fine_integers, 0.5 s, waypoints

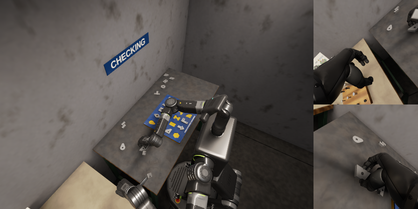R 428 101 895, 0 1 -100, 98 -18 0, 28, tips 15 25 124, 24 68 126, 6 67 125, -10 40 61, -21 40 55. L 332 420 1067, 0 0 -100, -98 18 0, 44, tips 15 -17 124, 24 -76 125, 7 -76 125, -10 -40 66, -21 -39 59. Base. Camera 67 555 2050, 30 -58 -76, -90 -43 -3
42849,10071,89477,-24099,-20124,-101,2791,1484,2461,12413,2401,6755,12557,554,6748,12512,-1005,4030,6060,-2073,3972,5459,33207,41964,106664,20121,-24095,30,4362,1503,-1719,12406,2411,-7597,12502,658,-7567,12518,-990,-4009,6581,-2114,-3880,5929,0,0,0

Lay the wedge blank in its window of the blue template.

39386,-4842,91301,-19004,-25009,-22,1312,1690,4790,11672,2213,5496,12205,586,5501,12066,-994,4174,5619,-2098,4028,5153,33213,41926,106686,20123,-24093,9,4342,1512,-1653,12407,2415,-7600,12499,660,-7559,12519,-997,-4007,6570,-2083,-3881,5924,5,5,2
